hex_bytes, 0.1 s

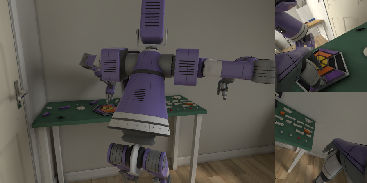R 537 308 1120, 0 100 0, 11 0 99, 72, tips 15 -12 123, 15 106 124, 6 44 74, -10 40 66. L -232 431 1331, -17 98 -13, -18 10 98, 11, tips 15 -28 124, 15 -66 125, 6 -43 72, -10 -40 64. Base. Camera 469, 0 25 97, 100 -1 0

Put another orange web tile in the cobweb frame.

80080080080080080040C8008008008008008008008008008008008007C47FF7B8800800800E158008008008008008008017FC813800800800800800800
